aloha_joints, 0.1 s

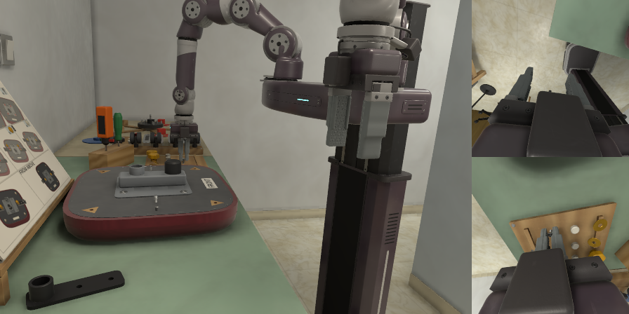R joints 44 51 26 99 -2 4 -120, 302 -425 855, 0 0 -100, 98 -21 0, 10. L joints 43 10 28 111 0 31 -51, 297 405 1069, 0 0 -100, -14 -99 0, 68. Torso joints 823. Base. Camera 641 777 1156, -40 -89 -23, -91 40 4
[0.745, 0.172, 0.495, 1.932, 0.005, 0.546, -0.892, 0.72, 0.772, 0.897, 0.453, 1.730, -0.034, 0.065, -2.095, 0.11, 0.823, 0.000, 0.000, 0.000]

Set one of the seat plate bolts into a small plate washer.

[0.746, 0.173, 0.494, 1.931, 0.006, 0.547, -0.893, 0.72, 0.641, 0.803, 0.479, 1.820, -0.044, 0.044, -1.971, 0.09, 0.823, 0.000, 0.000, 0.000]
